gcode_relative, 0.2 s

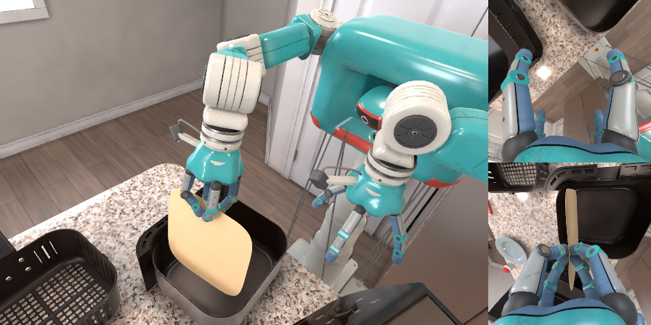R 622 -80 1159, 25 5 -97, -76 63 -16, 5, tips 0 -10 122, 8 0 122, 0 9 122, -10 0 122. L 467 110 1161, 0 0 -100, 0 -100 0, 126, tips 0 73 123, 73 0 123, 0 -73 123, -73 0 123. Camera 831 162 1543, -59 -48 -65, -69 72 9

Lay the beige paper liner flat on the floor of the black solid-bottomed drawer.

T1 G91 G1 X0.4 Y-0.8 Z-34.8 A0.3 B0.0 C0.0 S1.8
